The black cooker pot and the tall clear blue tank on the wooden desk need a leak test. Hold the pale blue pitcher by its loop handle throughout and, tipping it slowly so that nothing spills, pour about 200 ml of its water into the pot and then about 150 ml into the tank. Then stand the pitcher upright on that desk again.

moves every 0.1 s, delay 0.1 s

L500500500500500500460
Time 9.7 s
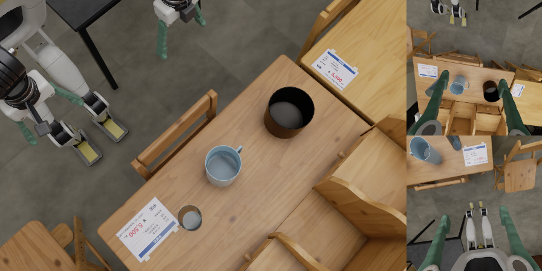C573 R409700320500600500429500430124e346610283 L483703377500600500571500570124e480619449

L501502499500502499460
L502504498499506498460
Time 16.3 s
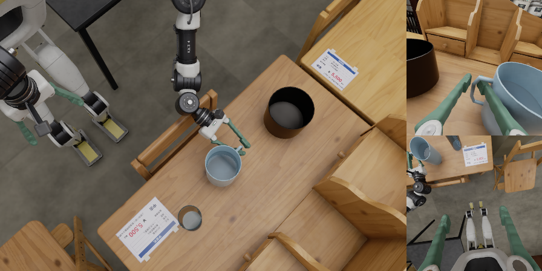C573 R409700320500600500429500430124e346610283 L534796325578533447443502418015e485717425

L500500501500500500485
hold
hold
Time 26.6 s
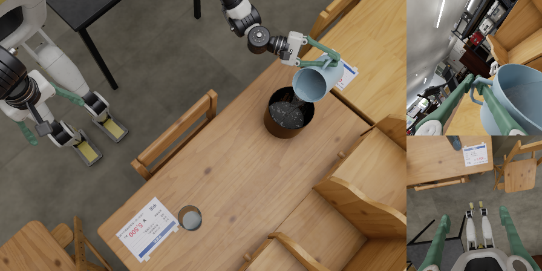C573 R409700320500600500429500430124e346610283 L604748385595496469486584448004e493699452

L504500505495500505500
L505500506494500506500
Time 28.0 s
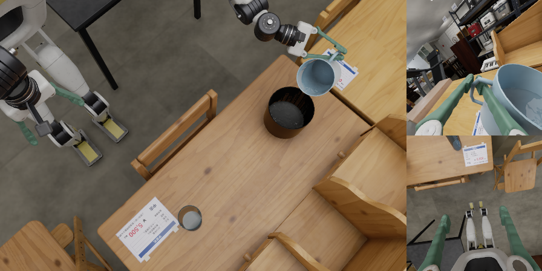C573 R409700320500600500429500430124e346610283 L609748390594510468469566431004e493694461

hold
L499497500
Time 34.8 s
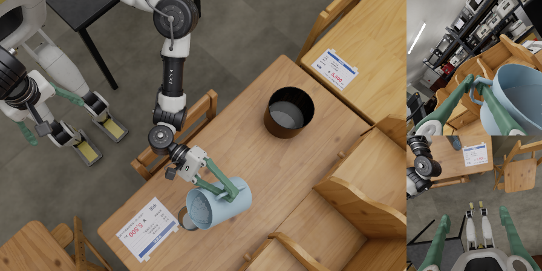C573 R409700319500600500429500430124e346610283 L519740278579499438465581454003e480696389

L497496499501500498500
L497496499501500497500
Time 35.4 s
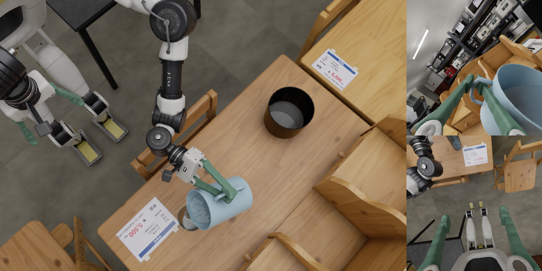C573 R409700319500600500429500430124e346610283 L517739277578495438470585456003e478695387

L497496499501500497500
L497497499502499497500
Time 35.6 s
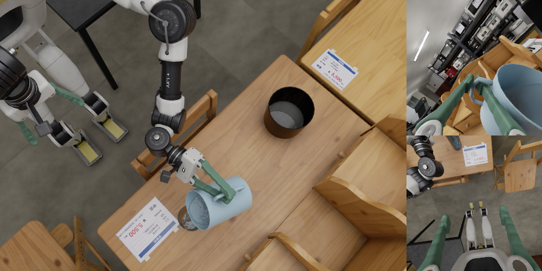C573 R409700320500600500429500430124e346610283 L516738277578494438472586456003e478694385

L496497499502499497500
L496496499501500498500
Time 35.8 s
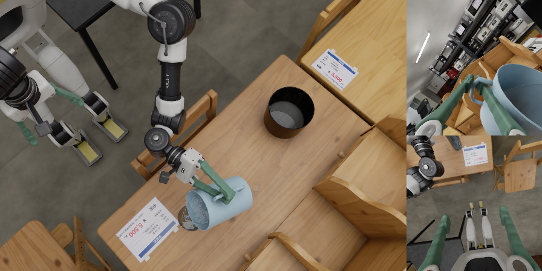C573 R409700319500600500429500430124e346610283 L516738277578493438474587458003e477694384

L497496499501501498500
L497496499501500497500
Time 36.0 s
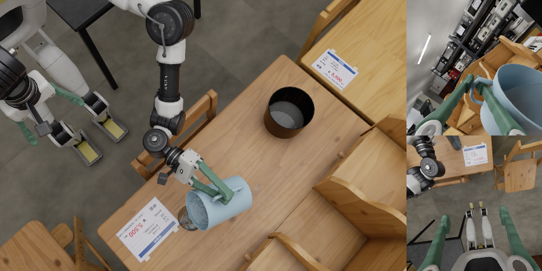C573 R409700319500600500429500430124e346610283 L515738276578492438476588458003e477693384

hold
hold
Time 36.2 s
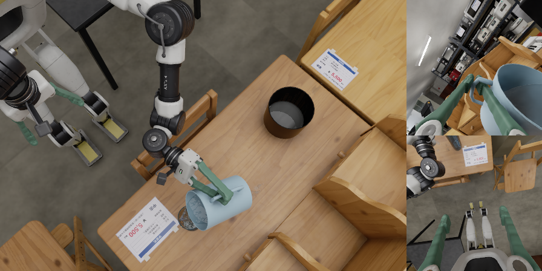C573 R409700320500600500429500430124e346610283 L514737276578491438478589459003e476693383

hold
hold
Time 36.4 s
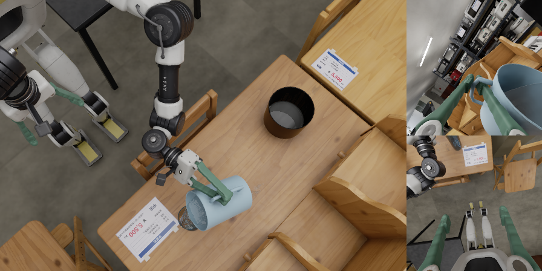C573 R409700319500600500429500430124e346610283 L514737276578491438478589459003e476693382

L501499501499500501500
L503500502499500503500
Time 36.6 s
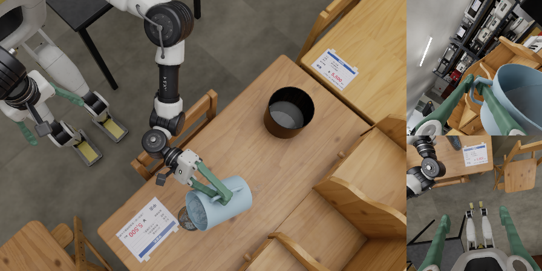C573 R409700320500600500429500430124e346610283 L514737276578491438478589459003e476693382

L505502503498500505500
L506503504497500506500
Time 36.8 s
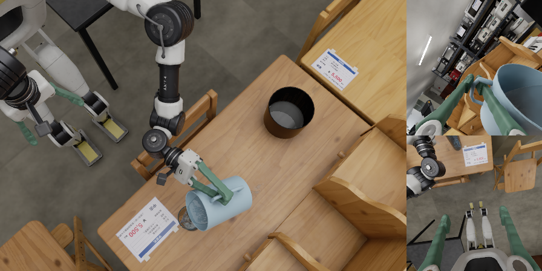C573 R409700319500600500429500430124e346610283 L515737276578492438476588458003e476693383

L507504504496501508500
L508504504496500509500
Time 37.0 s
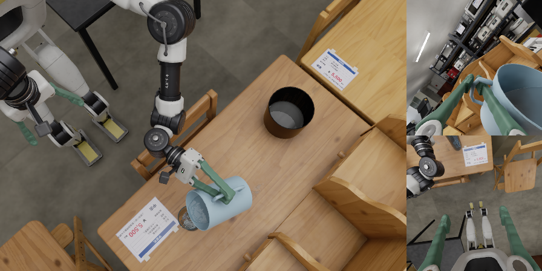C573 R409700319500600500429500430124e346610283 L516738277579494439472586456003e478694385

L508503504496500509500
L507502504496500509500
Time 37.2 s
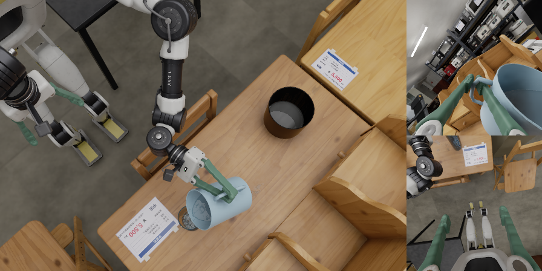C573 R409700320500600500429500430124e346610283 L518740278579498439466582454003e479696388

L506500504496500508500
L505499503496500507500
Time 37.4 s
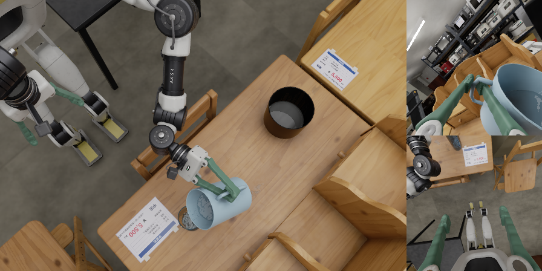C573 R409700319500600500429500430124e346610283 L520740279579501439461578451003e481697391

L504497502497500506500
L503497502499500504500
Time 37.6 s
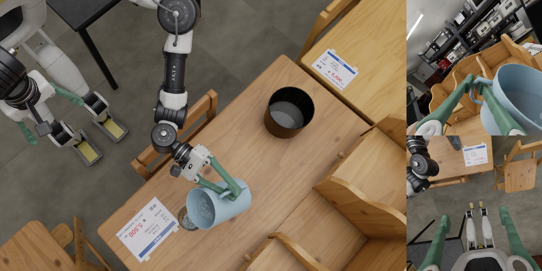C573 R409700320500600500429500430124e346610283 L521740279579504439457575449003e482698394

L500497501499501502500
hold
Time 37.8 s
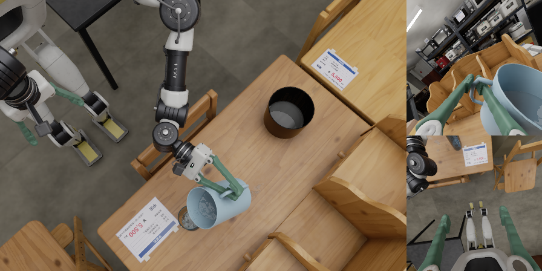C573 R409700320500600500429500430124e346610283 L522740279579506439455573449003e483698395

hold
L500498500
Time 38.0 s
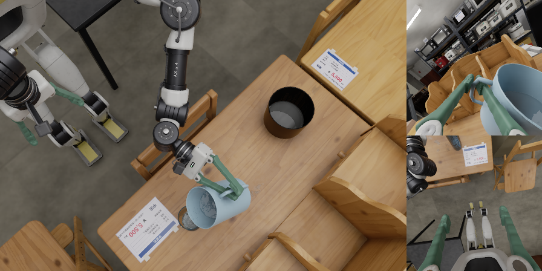C573 R409700320500600500429500430124e346610283 L522740280578506438454572448003e483698396

L500498500500499501500
hold
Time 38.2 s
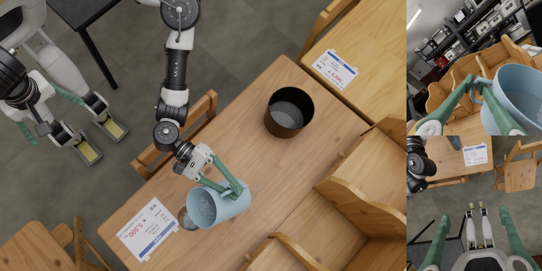C573 R409700320500600500429500430124e346610283 L522740280578506438454572448003e483698396

hold
hold
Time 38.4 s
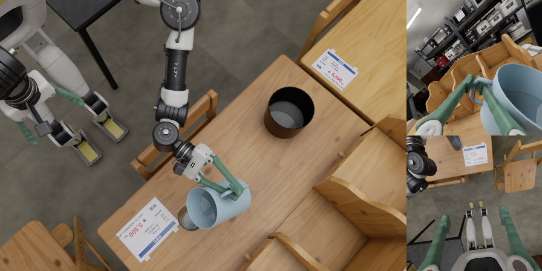C573 R409700320500600500429500430124e346610283 L522740279579506439454572448003e483698396

hold
hold
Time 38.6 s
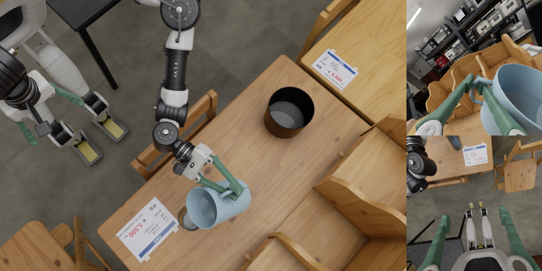C573 R409700320500600500429500430124e346610283 L522740280579506439454572448003e483698396

hold
L500500503499499502500
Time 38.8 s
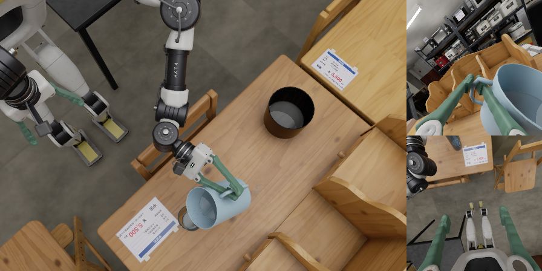C573 R409700320500600500429500430124e346610283 L522740280579506439454572448003e483698396

L501503506499499503500
L503505509499498503500
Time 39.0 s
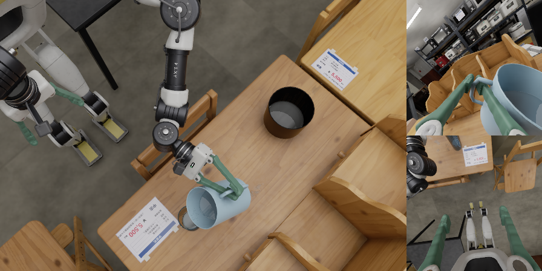C573 R409700319500600500429500430124e346610283 L522740280579507439454572448003e483699396

L504506510498498504500
L504509512498497505500
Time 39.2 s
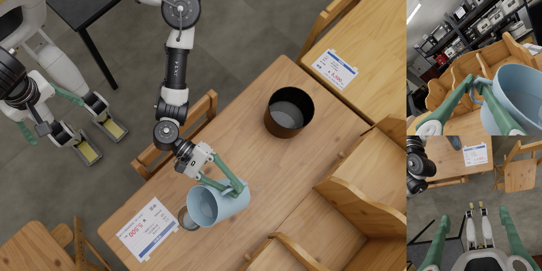C573 R409700319500600500429500430124e346610283 L523742282580508440453570447003e483699397

L505511515497497506500
L505513518496496507500
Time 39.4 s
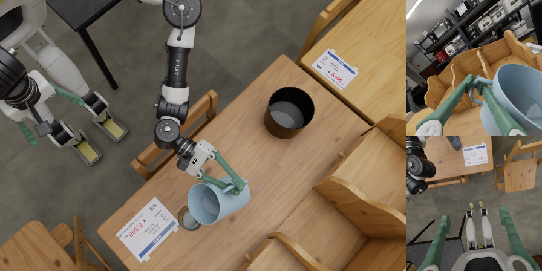C573 R409700320500600500429500430124e346610283 L524744284580510441452568445003e484701399

L506514520496496507500
L506517522496496508500
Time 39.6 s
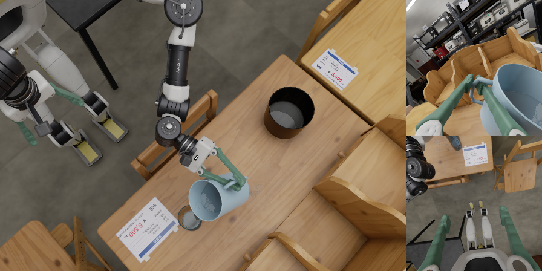C573 R409700319500600500429500430124e346610283 L525747288581512443450564442003e485702402

L506518523495495509500
L506518522494495509500
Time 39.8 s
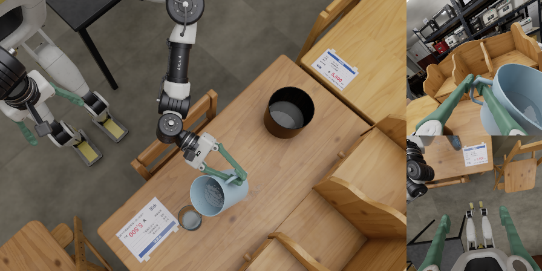C573 R409700320500600500429500430124e346610283 L526751292582515445448560439003e485704405

L505519522494495509500
L504519523494495509500
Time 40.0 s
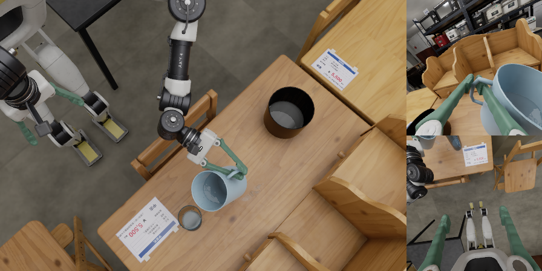C573 R409700320500600500429500430124e346610283 L528755297583518448447554434003e485707408

L504519523494495509500
L503519522494495509500
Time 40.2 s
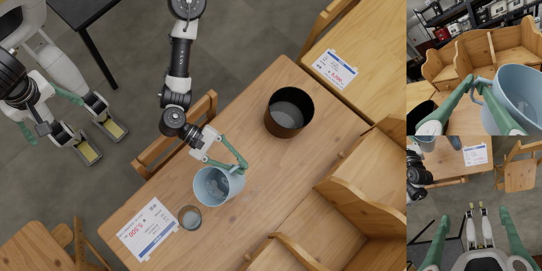C573 R409700320500600500429500430124e346610283 L529758301584521449446549431003e486710412

L503519522494495509500
L502519521494495508500
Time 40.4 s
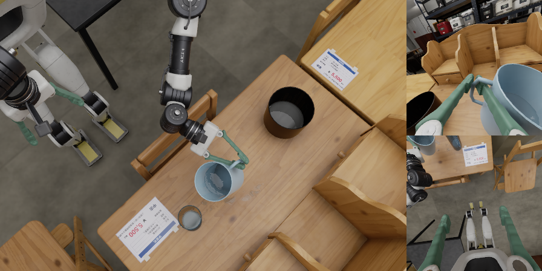C573 R409700320500600500429500430124e346610283 L530764307584525452446541427003e486712415

L501520521493495508500
L500520520493495509500
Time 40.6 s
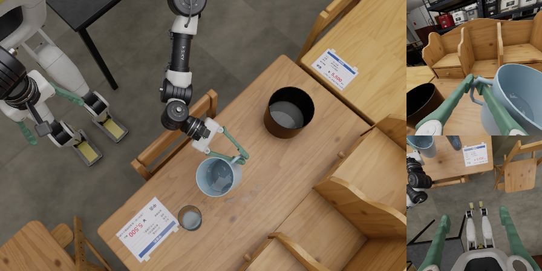C573 R409700320500600500429500430124e346610283 L531768311584527454447535423003e485715419

L501520520493495509500
L501521520493495509500
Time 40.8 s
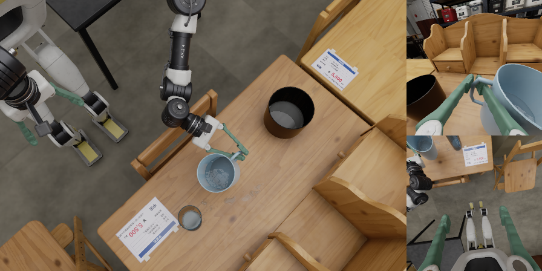C573 R409700320500600500429500430124e346610283 L531773316584530455448528420003e485717422

L500525518493496508500
L501530513493497507500
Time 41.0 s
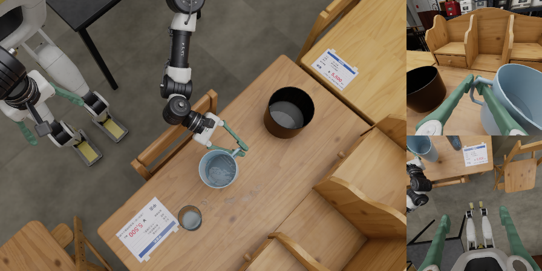C573 R409700320500600500429500430124e346610283 L531778320584533457449521417003e484720425

L504534509494499507500
L504528506494500507500
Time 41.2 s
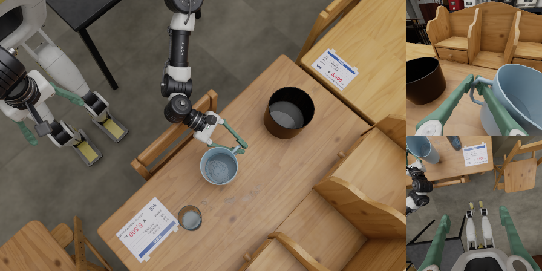C573 R409700320500600500429500430124e346610283 L531782322584534458450517415003e482723427

L503519505494500507500
L502511504495500506500
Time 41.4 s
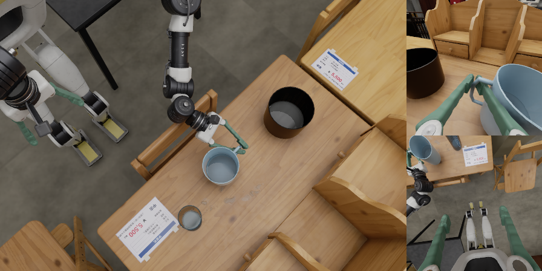C573 R409700319500600500429500430124e346610283 L533791324582536456450510414003e480727428

L502507504496500505500
L502504502497500504500
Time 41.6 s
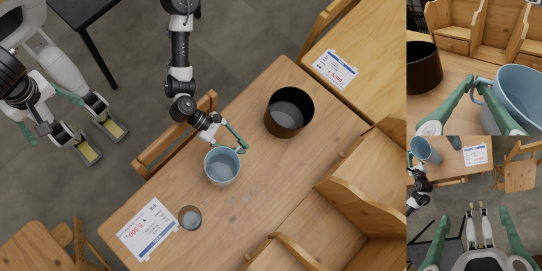C573 R409700320500600500429500430124e346610283 L534794325581538455450505414003e479728430

L501503502498500503500
L500501501498500502500
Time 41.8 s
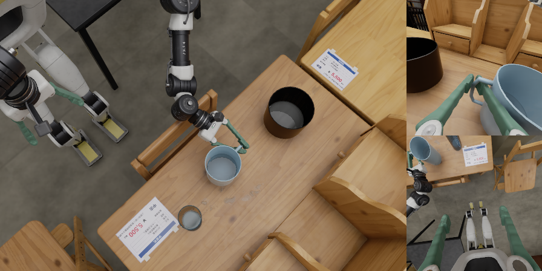C573 R409700320500600500429500430124e346610283 L534795325580539455450503414003e479729431

hold
L499499500
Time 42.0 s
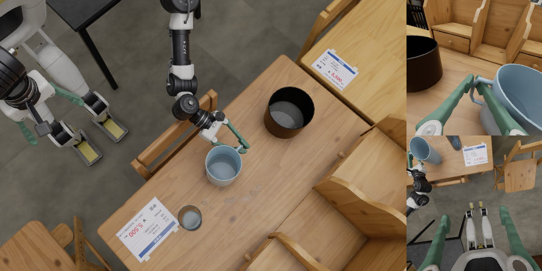C573 R409700320500600500429500430124e346610283 L534796326580539454450501414003e479729431

hold
hold
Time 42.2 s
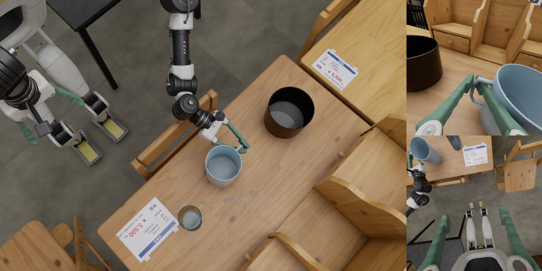C573 R409700320500600500429500430124e346610283 L534796326580539454450501414003e479729431

hold
L499500500500500500510
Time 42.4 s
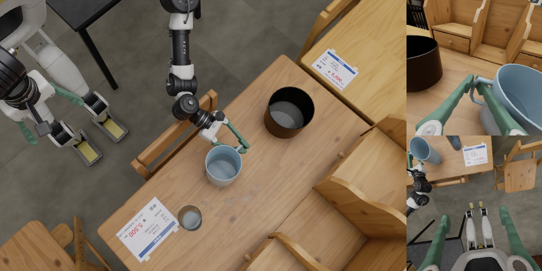C573 R409700320500600500429500430124e346610283 L534796326580539454450501414003e479729431

L499500500500500500507
hold
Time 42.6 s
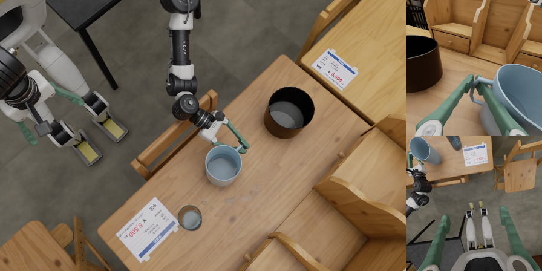C573 R409700320500600500429500430124e346610283 L534796326580538454450502414003e479729431

hold
hold
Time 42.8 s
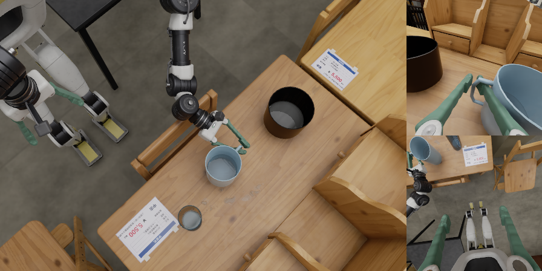C573 R409700320500600500429500430124e346610283 L534796326580538454450502414013e479729431

hold
L500501500500502500515
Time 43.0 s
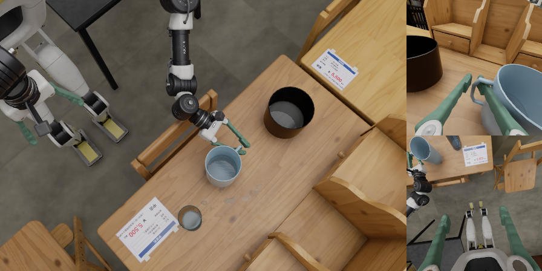C573 R409700320500600500429500430124e346610283 L534796326580539454450501414013e479729431

L500501499500506500500
L500501499500509500500
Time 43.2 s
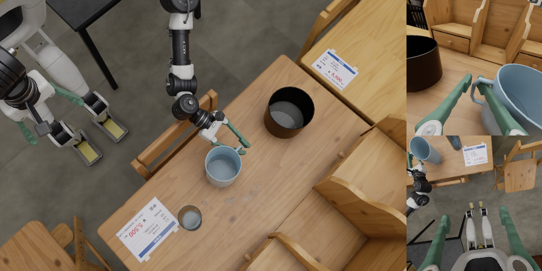C573 R409700320500600500429500430124e346610283 L534796326579539453449501414013e479729432

L499501499500510500500
L499501499500508500500
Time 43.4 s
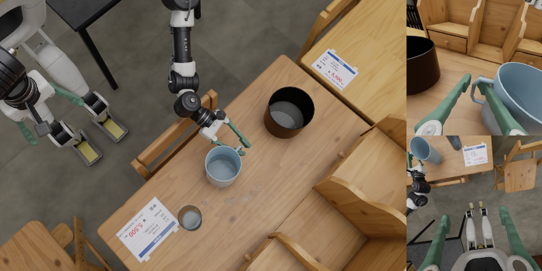C573 R409700320500600500429500430124e346610283 L534796325576539448443501418023e480728434

hold
L499499501
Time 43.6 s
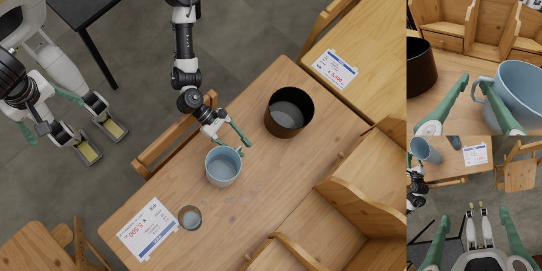C573 R409700320500600500429500430124e346610283 L534796325573538444438501421028e481727436

L495498503
L493497506
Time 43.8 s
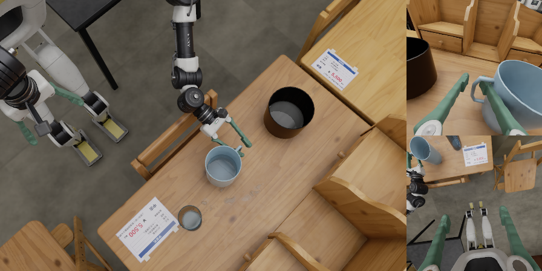C573 R409700320500600500429500430124e346610283 L534796325573539443438501422028e481726437

L491497508
L489495510
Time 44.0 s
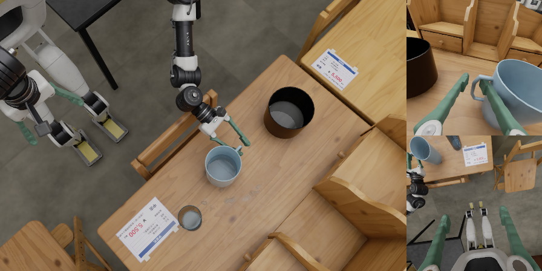C573 R409700320500600500429500430124e346610283 L532796326573539443438501422028e481726438

L486494511
L486493510
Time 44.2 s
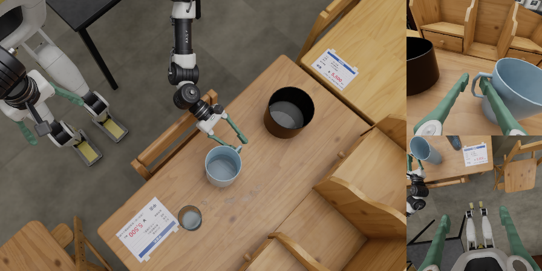C573 R409700320500600500429500430124e346610283 L530795328573539443438502422028e482726440

L486494510
L488494510
